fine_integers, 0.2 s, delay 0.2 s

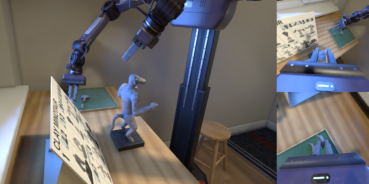R 484 -438 68, 39 30 -87, 61 -79 0, 14. L 514 -49 360, 13 -61 -78, -87 -45 20, 27. Base. Camera 1006 368 474, -76 -55 -36, -61 79 8
48419,-43752,6750,-27300,-9311,-7241,1413,51360,-4901,35980,22469,-12677,5975,2708,0,0,0

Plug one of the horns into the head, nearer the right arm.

49447,-39221,10737,-24979,-10564,-8573,0,51386,-4927,35969,24768,-3316,2976,2708,-11,-6,0
